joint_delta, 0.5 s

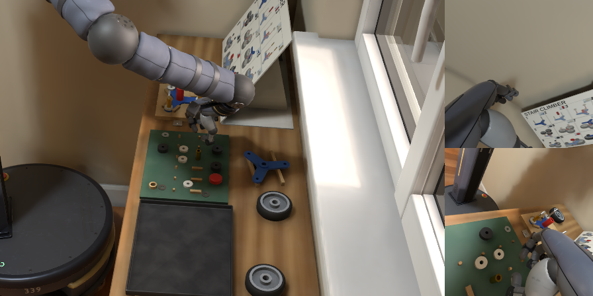R joints 53 56 -83 65 120 -72 -116, 445 -369 813, -1 0 -100, -34 94 1, 13, tips 18 27 106, 18 66 107, 6 43 74, -10 41 66, -21 39 59. L joints 87 -7 -36 71 26 -115 41, 610 -23 1314, 0 0 -100, -100 0 0, 96, tips 15 12 123, 21 -106 124, 4 -106 125, -13 -107 122, -28 -104 102. Torso joints 784. Camera 111 -1605 1815, 24 74 -63, 97 -24 8

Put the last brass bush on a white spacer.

R486512511473505487460501t500500500i500500500m500500500r500500499l500500500
